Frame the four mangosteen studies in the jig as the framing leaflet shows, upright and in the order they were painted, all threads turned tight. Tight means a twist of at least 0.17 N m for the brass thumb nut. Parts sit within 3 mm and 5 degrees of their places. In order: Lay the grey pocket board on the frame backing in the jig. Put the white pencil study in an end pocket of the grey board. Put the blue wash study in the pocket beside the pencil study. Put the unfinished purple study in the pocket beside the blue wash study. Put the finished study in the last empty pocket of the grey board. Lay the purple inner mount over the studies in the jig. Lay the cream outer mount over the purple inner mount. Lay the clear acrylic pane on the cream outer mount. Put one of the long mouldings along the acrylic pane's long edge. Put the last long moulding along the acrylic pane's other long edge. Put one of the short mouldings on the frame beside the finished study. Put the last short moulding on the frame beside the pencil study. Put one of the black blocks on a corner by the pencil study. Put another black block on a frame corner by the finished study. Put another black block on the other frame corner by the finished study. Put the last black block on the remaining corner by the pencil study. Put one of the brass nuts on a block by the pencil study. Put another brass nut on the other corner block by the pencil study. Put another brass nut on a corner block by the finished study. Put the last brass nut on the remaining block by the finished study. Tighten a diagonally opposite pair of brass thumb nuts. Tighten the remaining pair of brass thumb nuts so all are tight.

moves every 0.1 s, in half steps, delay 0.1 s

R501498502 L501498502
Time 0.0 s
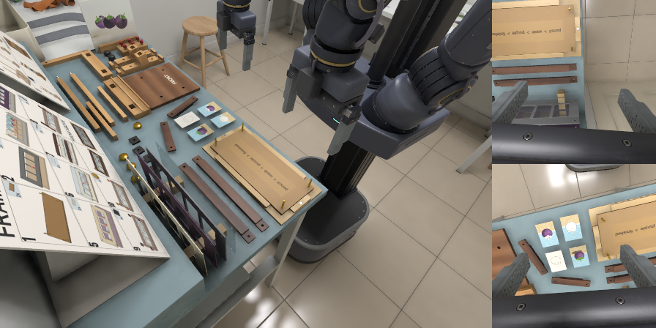C550 R502607429500600500555500417110e539514490 L537589342501600500556499417110e611516365

B505499503
B517495512
B532491523
B543488531
B549487535
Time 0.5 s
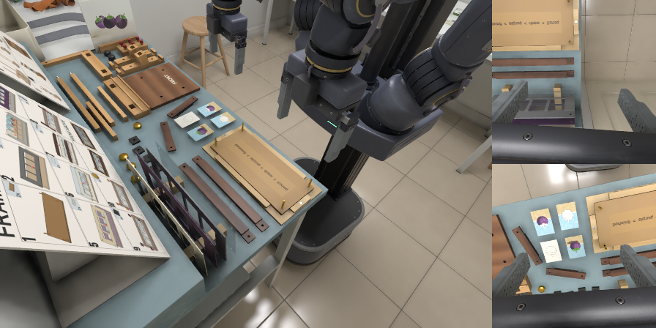C550 R492606419500600500560500420110e524514481 L532588334501600500561499420110e604516361

B547487534
R506498501 L506498501 B538489528
B525493519
hold
hold
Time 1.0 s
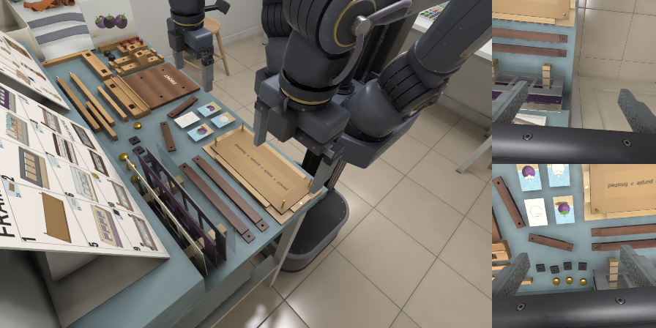C550 R478607403500600500567500426110e506513468 L525589321501600500567499426110e596515355

hold
hold
hold
hold
hold
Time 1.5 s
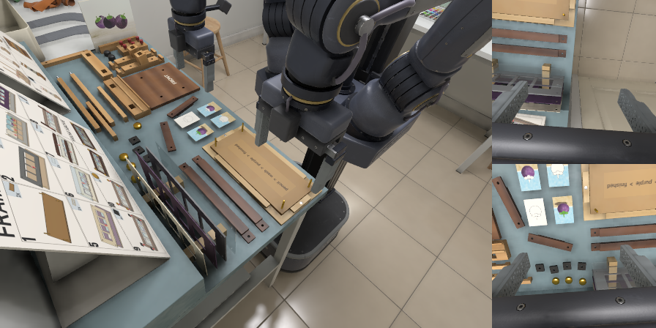C550 R478607403500600500567500426110e506514468 L526589321501600500567499426110e595516355

R512500500500500500460 L502502499499502503460
R523502495500500500460 L499508494500506507460
R540502489500498500460 L496518490501512513460
R556502484500496500500 L495524484502516518500
R572506479500496500460 L494532480500522523500
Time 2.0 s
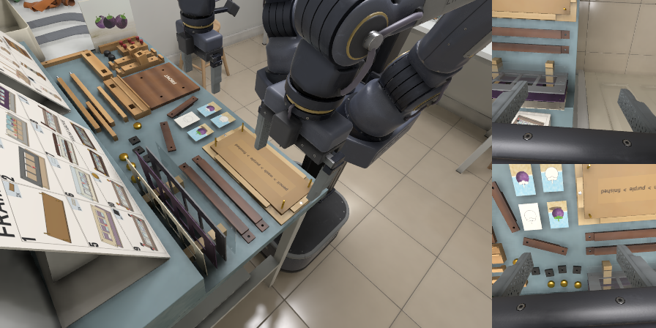C550 R487607401500600500568500427087e507513467 L525592319492600501561506421100e598516353

R582508477498496501460 L492536476501524528460
R587508476500496500460 L492536476502524529460
R587506476500496500460 L492536476502524529460
R587506476499496498460 L492536476501526528460
R587508476499496498469 L492536476501526528473
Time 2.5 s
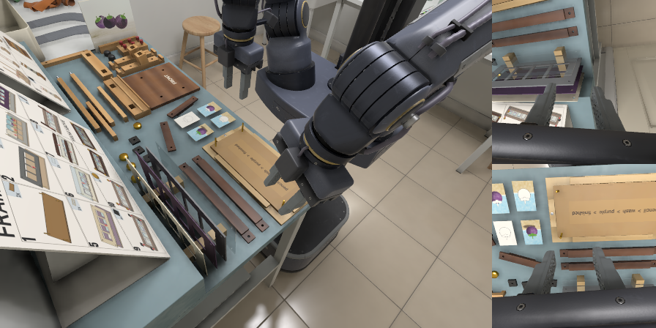C550 R509609394500600500571500429030e509512462 L522603312468594508537520409028e602519348

R586508475500496500500 L492536479501526528500
R584506476500496500500 L493536478501526528500
R567506482 L493534478501524528500
R547504489499498498500 L492534479504524528500
R524500497 L492534479504526528500
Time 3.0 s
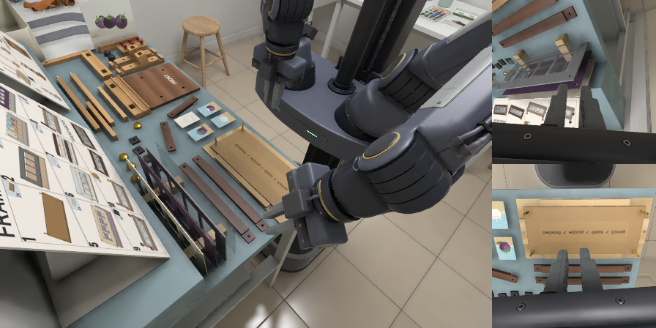C550 R528611388500600500572500431013e512512453 L520613306448583520508528404016e605527336

R507500500 L494536480502526529500
R501500502 L494534480501524528500
L493534481501526528500
L492534486501526528500
L492536491502526529500
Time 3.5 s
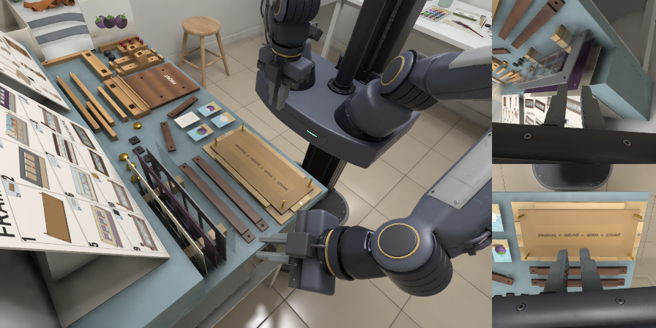C550 R529612387500600500573500431013e513512452 L518623300435566536477528407016e609544321

L489536497502524529500
L488540500501524528500
L488540503501524528500
L489540505501524528500
L489540505501526528500
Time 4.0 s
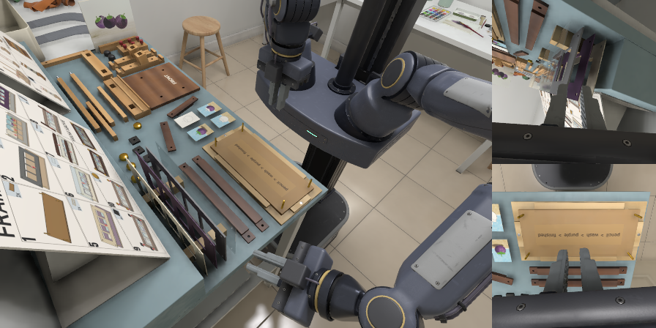C550 R529612387500600500573500431013e513512452 L515634300430547554449520416016e609566310

L488540503503526527500
L488540503503524527500
L487538506501524528500
L485532514500520523500
L479524523502516518500
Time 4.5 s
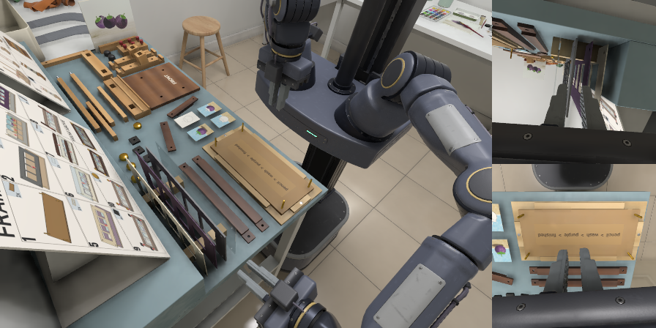C550 R529612387500600500573500431013e513512453 L511645301435529570428506431016e600589307

L475510528501508509500
L476504527
L487498517500500500500
hold
L499498503
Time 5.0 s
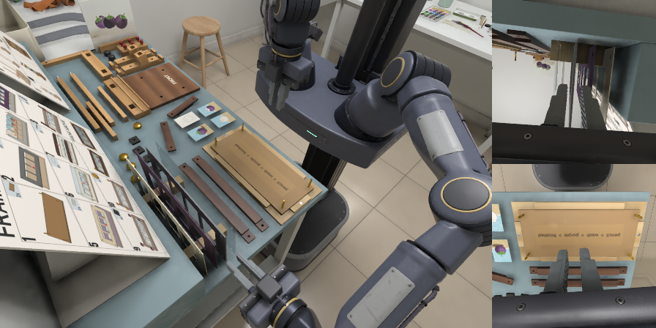C550 R529612387500600500573500431013e513512453 L507647305436526573425504434016e596593307

hold
hold
hold
R500498504
L500496504
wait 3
L497498507
L493498511
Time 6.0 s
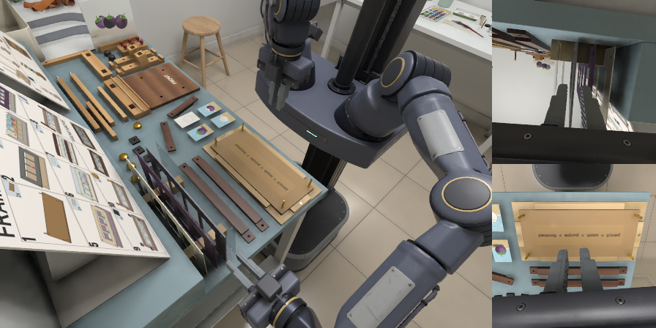C550 R529611388500600500573500431013e513512453 L507647306436526573425504433016e596592307

L487498517
L482498523
L481498526
L483498525
L487498520
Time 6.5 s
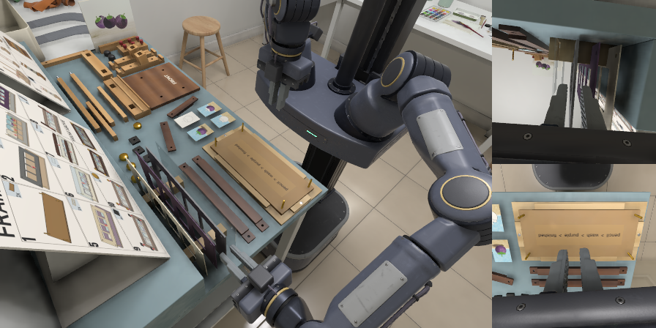C550 R529611388500600500573500431013e513512453 L503647311436526573425504433016e595591307

L490498514
L495498508
L499498506
hold
L501498502498500501484
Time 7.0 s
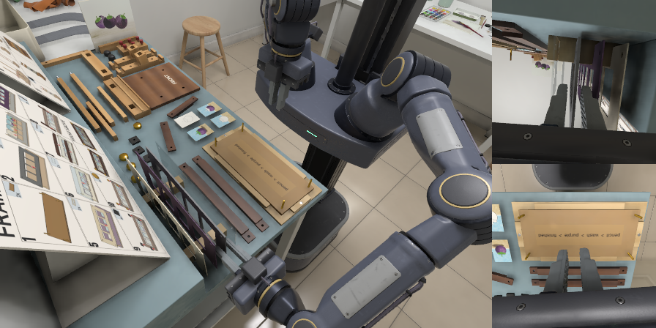C550 R529611388500600500573500431013e513512453 L501647313436526573425504433016e595591307

hold
hold
hold
hold
hold
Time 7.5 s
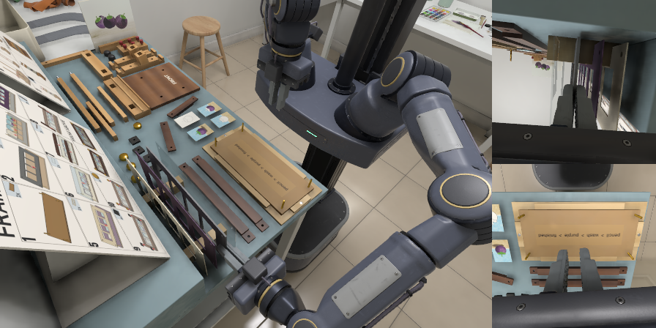C550 R529611388500600500573500431013e513512453 L501647313436526573425503433003e595591307

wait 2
L499484503
L499466503
L499440503
L498418501
L497402499
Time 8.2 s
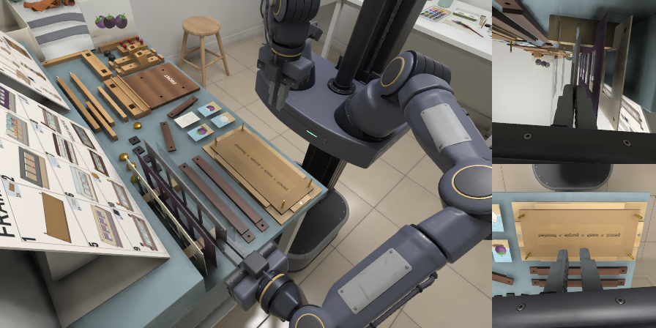C550 R529611388500600500573500431013e513512453 L501635312436526572426503433003e597583308

L497398502
L499398503503500501500
L502406503503500498500
L508426509507502493500
L513452518513502487500
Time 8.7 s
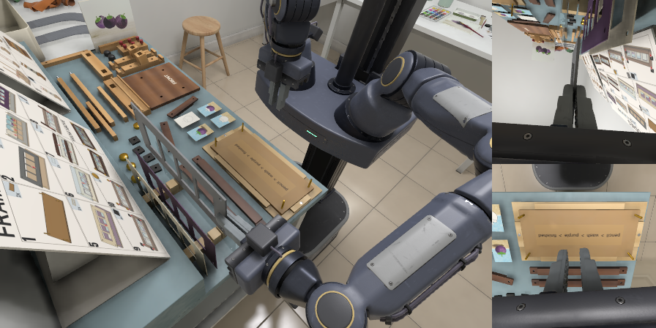C550 R529611388500600500573500431013e513512453 L501610313437526573426507434003e600568310

L522480524519500481500
L530498529523500476500
L534508531525500472500
L532510532525500472500
L532510532525500472500
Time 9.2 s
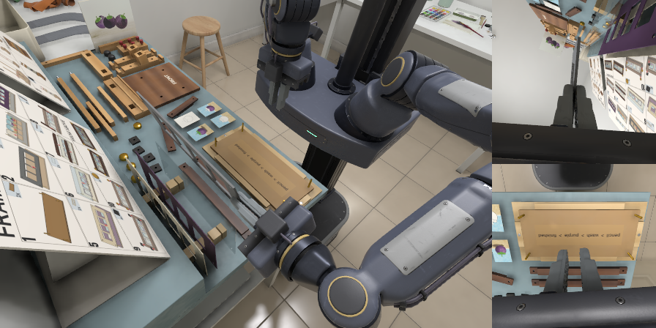C550 R529611388500600500573500431013e513512453 L508609320442524578431537438003e603563311

L533510534525500472500
L533508534525500472500
L532508532524502473500
L534510531524502473500
L533512534526500474500
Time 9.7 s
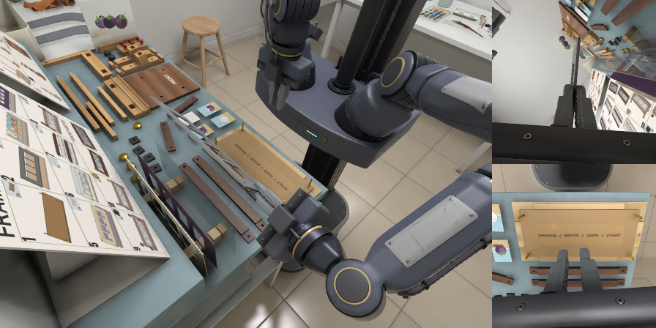C550 R529611388500600500573500431013e513512453 L517612328449520583444566450003e606560312

L536518534526500474500
L539528537525500472500
L542540540524500473500
L545548545524500473500
L548554546525502472500
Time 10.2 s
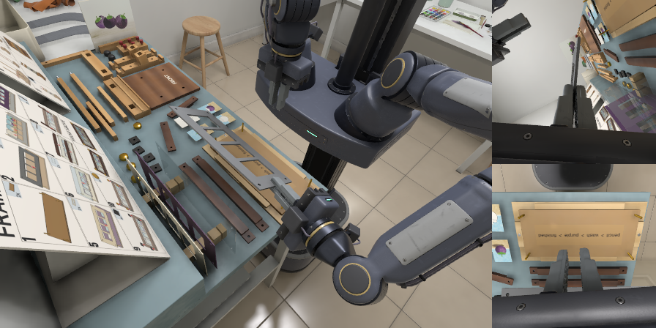C550 R529611388500600500573500431013e513512453 L528622338452512587465588468003e610562312

L549556545525502472500
L548556546524500473500
L548556546525500472500
L548556543524500473500
L544554541522502475500
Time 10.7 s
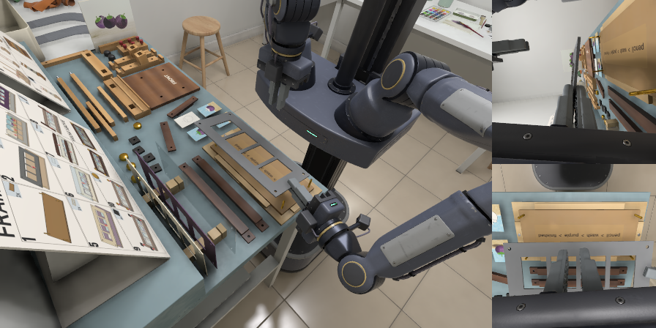C550 R529611388500600500573500431013e513512453 L541637349454504589489599490003e612571309

L535552533516502480500
L521546522511500488500
L510534512506500494500
L503522505
L501512502
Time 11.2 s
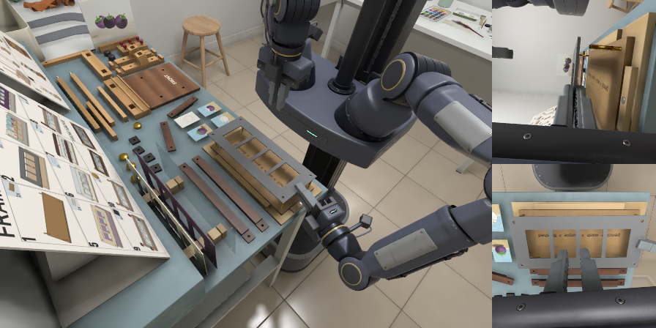C550 R529611388500600500573500431013e513512453 L546648354455500589500600500003e611580307

hold
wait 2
L502500503
L505502504
L507502503
L507502503
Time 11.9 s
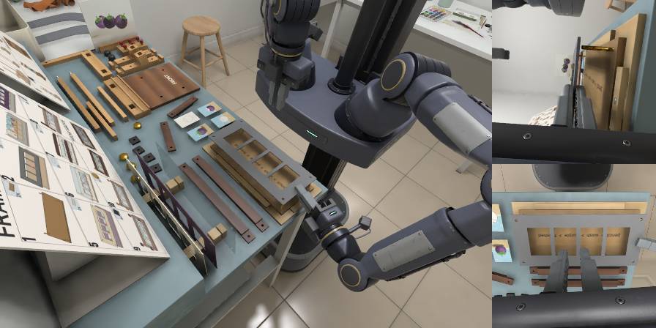C550 R529611388500600500573500431013e513512453 L547649354455500589500600500003e612581307

L504504502
L502506503
L499508503
L499508503
L499512503496500498500
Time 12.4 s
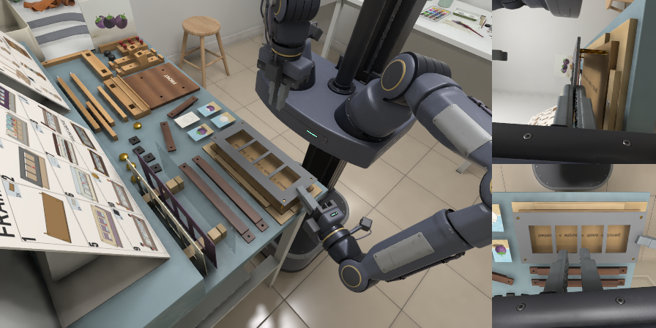C550 R529611388500600500573500431013e513512453 L548651354455500589500600500003e612583307

L499514503495498496500
L499514503495498496500
L499512503495500496500
hold
hold
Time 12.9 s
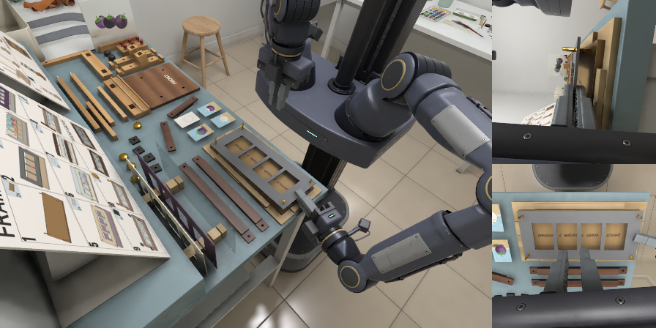C550 R529611388500600500573500431013e513512453 L548655354455505589503600496003e611583307

hold
L499498503499500498510
hold
hold
hold
hold
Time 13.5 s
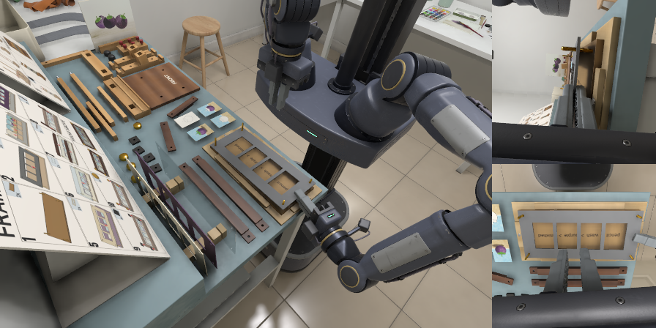C550 R529611388500600500573500431013e513512453 L548655354455506589504600496012e611582307

L501500502
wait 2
R493502507500500500540 L503500498
R482508513500500500540 L508500495
R467518523500502500540 L513498487
R451528531500502500540 L519498481
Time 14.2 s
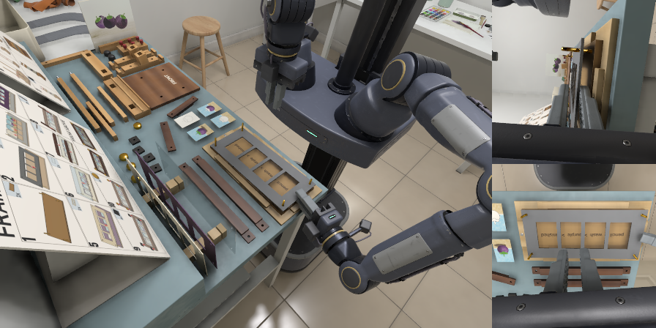C550 R526614390500600500572500431013e512512454 L549655353455506589504600496013e611582307

R436536540498502501540 L528496473
R427540546498502501540 L533494465499500503500
R424544548500502500538 L526490458495500508500
R424542548500504500500 L512490455490500511503
R422544549 L490492457485500517500
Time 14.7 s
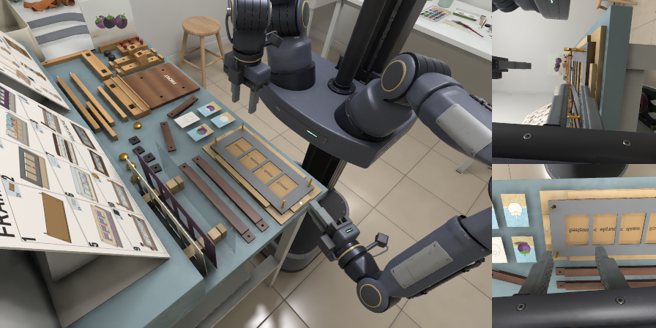C550 R506625401500600500571500429053e506514460 L555653342455507589499600492013e615581308

R423542546501504502500 L472492463480502524500
R422544549 L462494465476502527500
R423542546498502501500 L459494464476500527500
R422544549498504501500 L456492464476500529500
R422544549 L456494464476500529500
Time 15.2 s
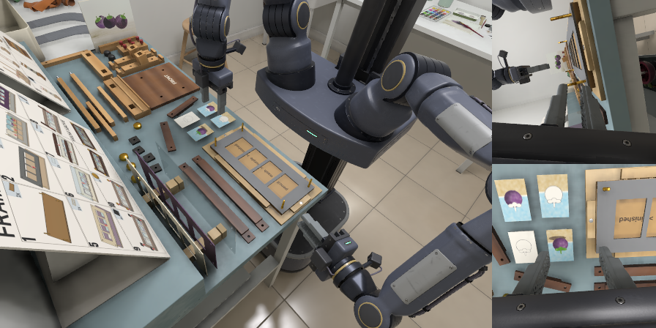C550 R485637414500600500568500427060e498517461 L546652331453514587475593472016e613582307

R422544549501504502500 L458494463476500529500
R426544544 L459492464475500528500
R439548538 L459492464475500528500
R456548528500502500500 L459494464476502527500
R475544516 L458492463478502528500
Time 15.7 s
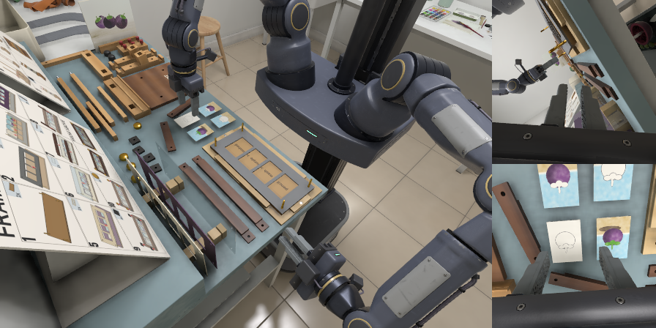C550 R467650424500600500567500426060e487525460 L534651321450521584452574453016e609585307

R491538508 L458492463476500529500
R499522503 L459494462476500529500
L459492462476500529500
L459492464476500527500
L459492464476500527500
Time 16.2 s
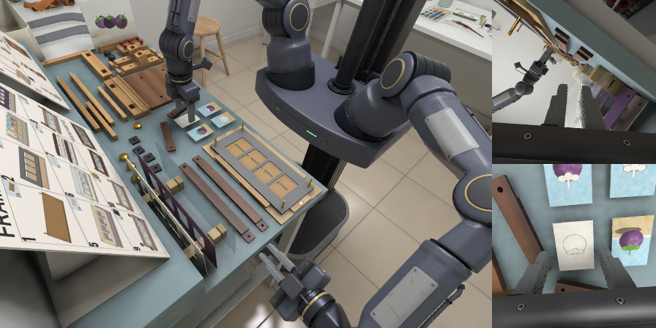C550 R465656425500600500567500425060e484528457 L522649310444524579435546440016e603590307

L458492463478500528500
L457492461476500529500
L458492463475500528500
L457490465476500527500
L458492479481500522500
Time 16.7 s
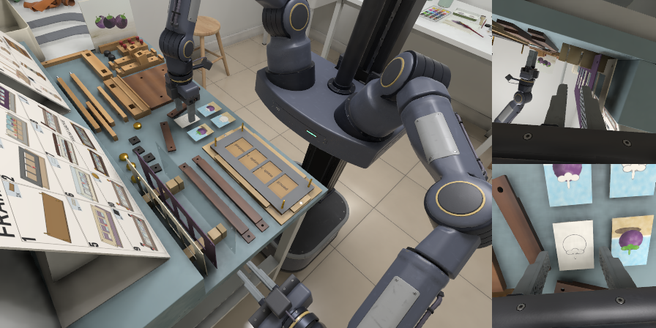C550 R466656425500600500567500425060e484528457 L510647299438526574426514434016e594596308

L460494497485500517500
L466496514492500510500
L474498523
L486498516
hold
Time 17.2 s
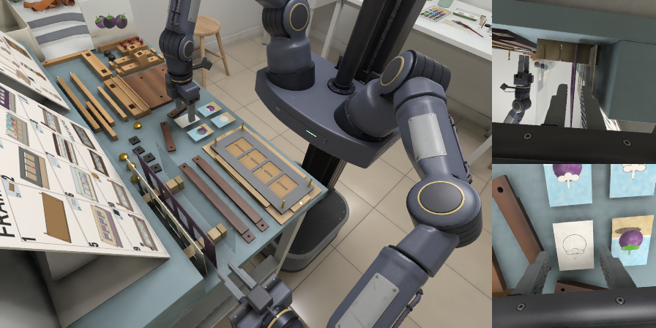C550 R466656425500600500567500425060e484528457 L502647301437526573425503434016e590597308

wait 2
L502498503
R501502502
R504512502
R507522503
R507524503
